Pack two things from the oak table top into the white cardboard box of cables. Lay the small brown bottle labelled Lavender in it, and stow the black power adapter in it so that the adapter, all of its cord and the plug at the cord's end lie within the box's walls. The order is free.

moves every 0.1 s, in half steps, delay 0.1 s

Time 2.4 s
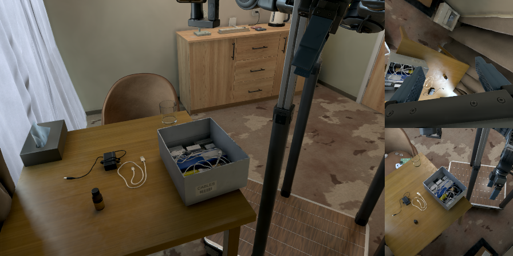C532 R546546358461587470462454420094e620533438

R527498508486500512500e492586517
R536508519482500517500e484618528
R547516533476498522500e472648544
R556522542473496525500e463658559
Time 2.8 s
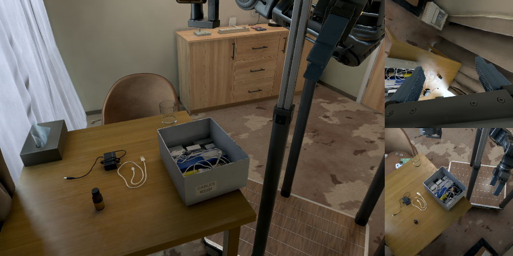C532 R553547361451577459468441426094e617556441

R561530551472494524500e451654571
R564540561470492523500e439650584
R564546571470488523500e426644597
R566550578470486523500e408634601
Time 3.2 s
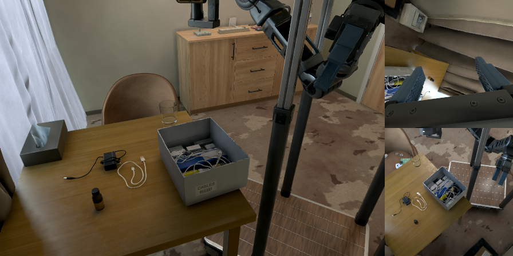C532 R566554372442557442483422439094e608589456

R566554582472484521500e394618603
R566560585473482519500e392598604
R564562588474480518500e394582610
R561564589475478516500e402566616
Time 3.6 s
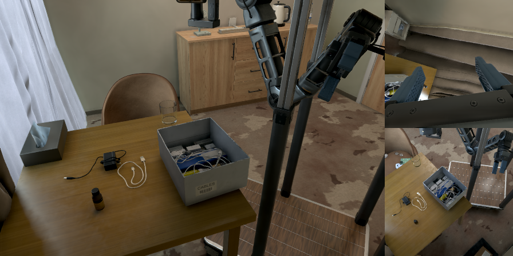C532 R580566390444535425503410456094e587614478

R558562589476476515500e411550628
R556564592476474512500e423538645
R552564594476472509500e434524666
R546566598475470506500
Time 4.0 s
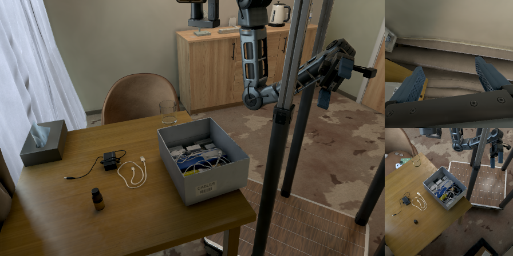C532 R592580409457516411518405474094e568625505

R538564599476470502500
R528564599475468496500e418468674
R510560596476466492500e403452655
R490556596475464486500e393436642
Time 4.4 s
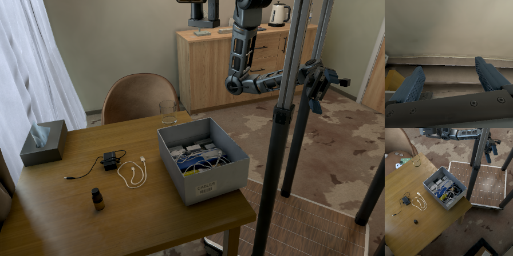C532 R599593430478499402520402496094e554624542

R468548589477464477500e400422635
R444538578483468470500e401414611
R421530565488470463500e380414572
R399518547493476460500e387414553
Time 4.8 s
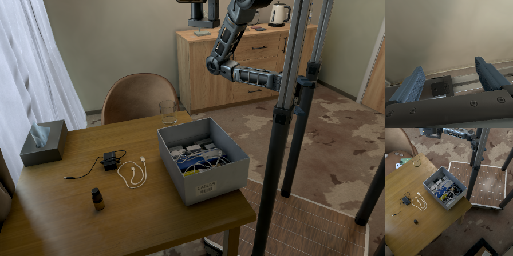C532 R590603448501487401502401513094e532608570

R385506529496482459500e419416551
R376496511500490460500e455422556
R372492496506496462500e486436555
R372488481508504466500e526460555
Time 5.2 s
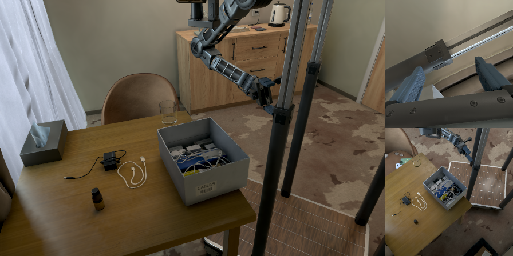C532 R565604453509483402473405514094e514590581

R371484468509510469500e552486544
R379484454511518473500e573518526
R390484447511524478500
R416484452509522484500
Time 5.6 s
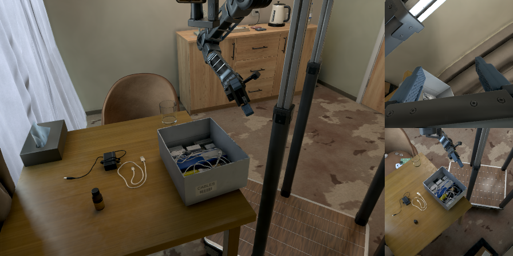C532 R539602446498490401454412510094e521586590

R445486463504516491500
R462490471504514495500
R463492472504512495500e660566441
R463488472504512495500e630558428
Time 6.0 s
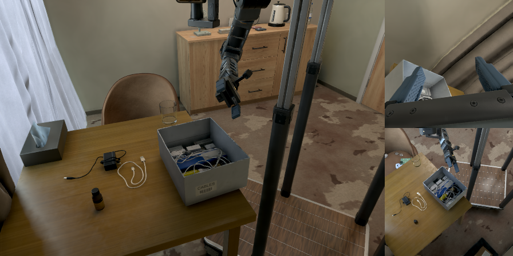C532 R527600439486495401450414512094e551600586

R463492472506512495491e590546428
R452492464508518493500e579550409
R439488454509524492500e567554385
R430488447510528493500e555552368
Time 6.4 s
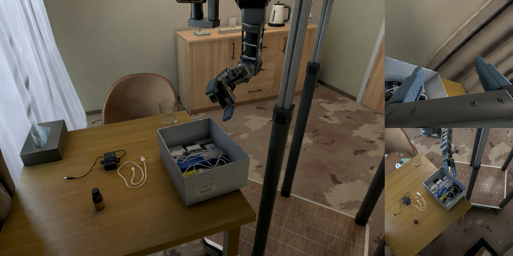C532 R518599432475500403448416514094e573611570

R420490447512532491500e538546361
R414492448514534488500
R406494452515536486500
R391498458516540482500
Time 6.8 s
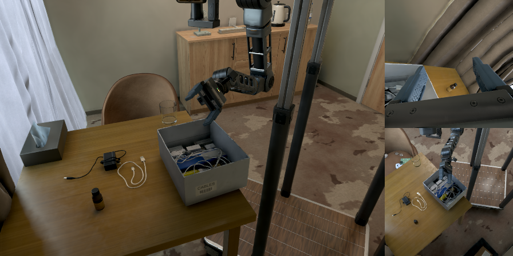C532 R501597421454511412445419519085e581621541

R376506471517542478500
R370514497514538475500
R372522521511528473500
R383530542507518470500
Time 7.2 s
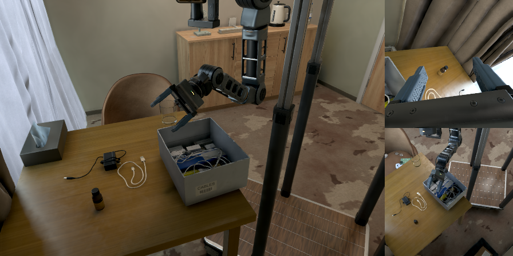C532 R474600417435528429438426527085e567626519

R391538555503510470500
R401544561503502470500
R405548563501494468500
R409554564501486466500
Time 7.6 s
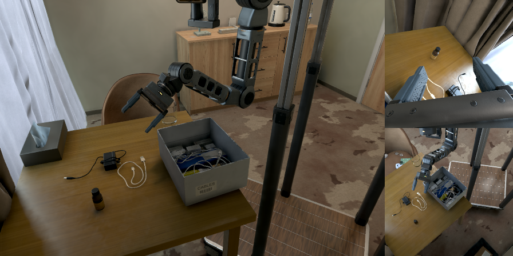C532 R451609428440544434425440528085e552626513

R414562560502478464500
R424568550503470462500
R431570541502464461500e390470487
R443568529503460460500
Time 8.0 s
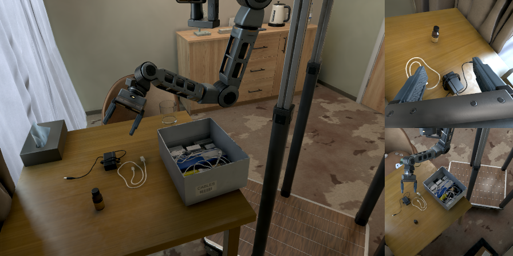C532 R433623440466558426408463513085e534623511

R456566512505458461500
R464564505507458465500
R475556496507460468500
R484542495507468475500
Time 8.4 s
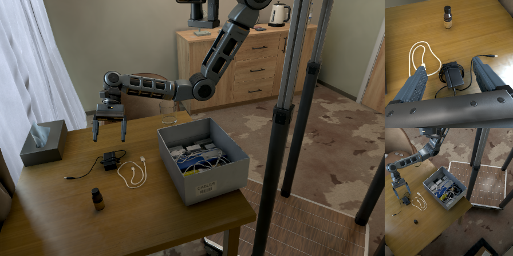C532 R424638442507564423402489482085e509613508

R492528497505478484500
R500514497503490492500
R503502500
hold
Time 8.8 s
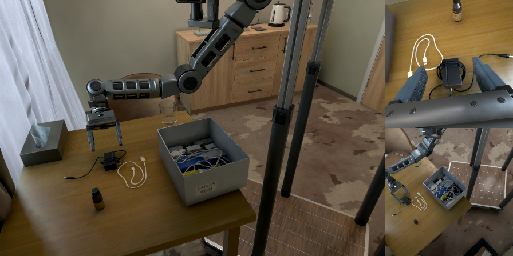C532 R422643442524564427405500469085e495603506

hold
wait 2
R503494500
R504492501
hold
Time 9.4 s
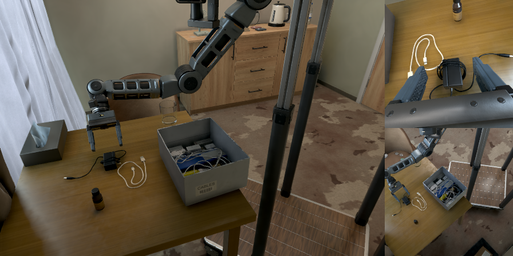C532 R422643442523564427405500469085e495603506

hold
hold
R503504500
R502514497500502500500
R503528492500504500500
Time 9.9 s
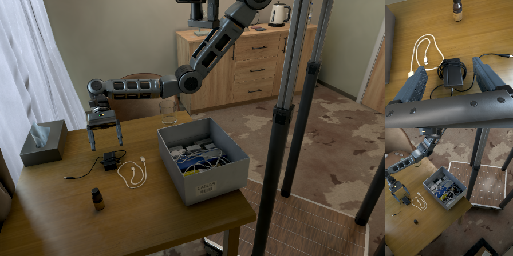C532 R422643442523564427405500469085e496604506

R503540492500506500500
R503544492
R502538494
R502528494499502502500
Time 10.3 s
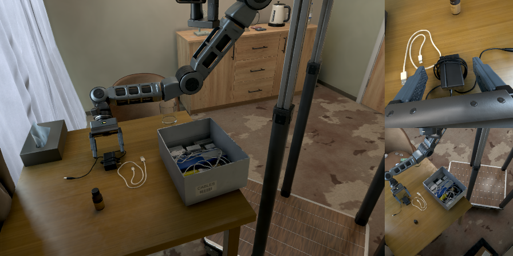C532 R422651440522564427404501472085e496604505

R504520498
R503508500
hold
hold
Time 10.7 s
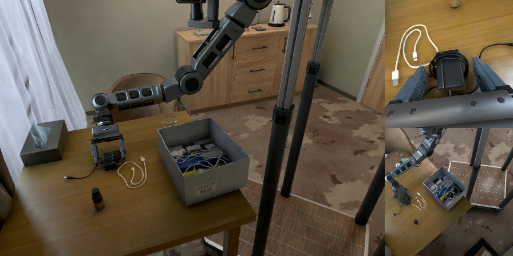C532 R423657439521564426404500473085e496604504

R502496501500500500460
R502496501500500500460
R503496500500500500460
hold
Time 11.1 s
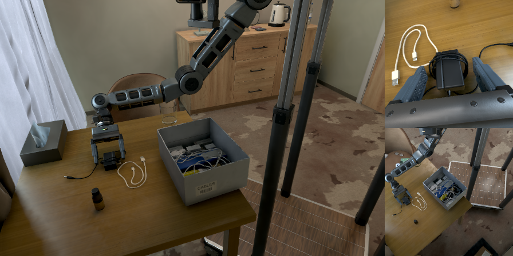C532 R422657439521564426404500473085e496604504

hold
R502496501500500500460
R502496501500500500490
R502496501500500500490
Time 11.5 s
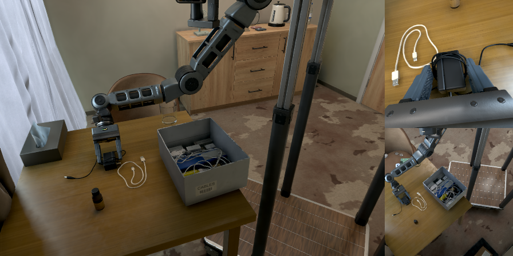C532 R422657439521564426404500473058e496604504

R502496501500500500490
R502496501500500500490
R503494500502500501490
R503486500502500501490
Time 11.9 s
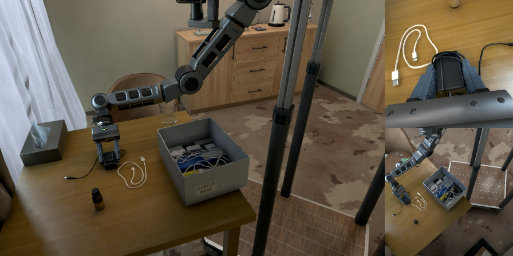C532 R422657439521564426404500473048e496604504

R504474501500500500490
R502454501
R502434501
R502418501
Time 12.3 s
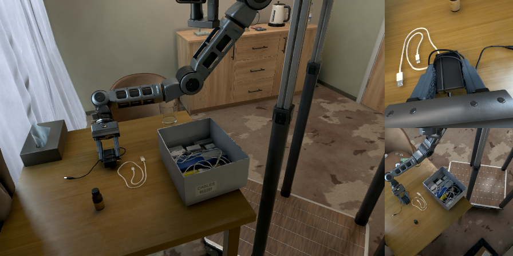C532 R423652439521564426404500473047e497604505

R502410501
R503408500
R503410500
R503416500
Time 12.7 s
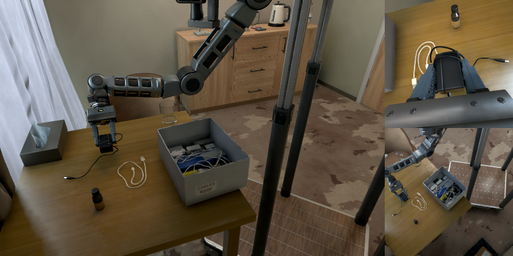C532 R422635439521565426404500473047e497604505

R502424501
R502444501
R503464500
R503482500
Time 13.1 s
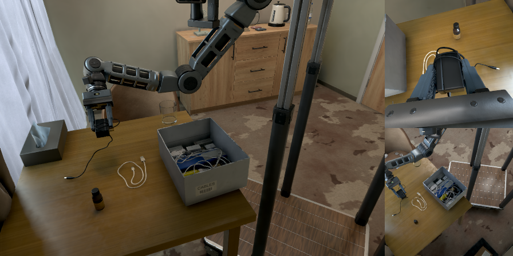C532 R422620439521564426404500473047e495603504

hold
hold
hold
hold
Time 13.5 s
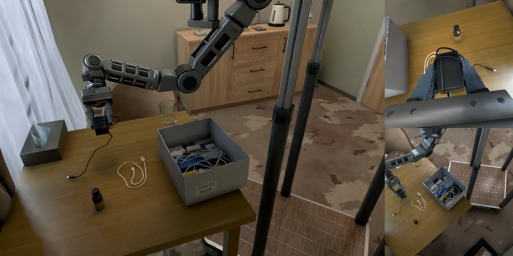C532 R422618439521564426404500473047e494602504

hold
hold
hold
hold
